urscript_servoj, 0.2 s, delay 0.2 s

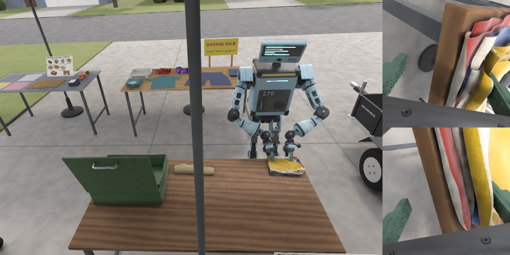R joints 57 24 -93 86 -2 -53 4, 518 -74 -13, 75 15 -65, 65 0 76, 101. L joints 60 21 -98 84 -1 -55 6, 519 61 -14, 75 -14 -65, 65 -2 76, 102. Torso joints 515. Base. Camera 1922 -594 1265, -83 -6 -56, -4 100 -5
servoj([0.9967, 0.4200, -1.6268, 1.4966, -0.0413, -0.9283, 0.0711]) # right
rq_move(20) # right
servoj([1.0500, 0.3740, -1.7048, 1.4686, -0.0177, -0.9552, 0.1098]) # left
rq_move(18) # left
set_torso([0.515])
set_base([0.000, 0.000, 0.0000])

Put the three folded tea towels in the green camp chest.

servoj([0.9630, 0.4298, -1.6240, 1.5238, -0.1527, -0.9558, 0.1159]) # right
rq_move(34) # right
servoj([1.0136, 0.3841, -1.7042, 1.4956, -0.1359, -0.9834, 0.1647]) # left
rq_move(31) # left
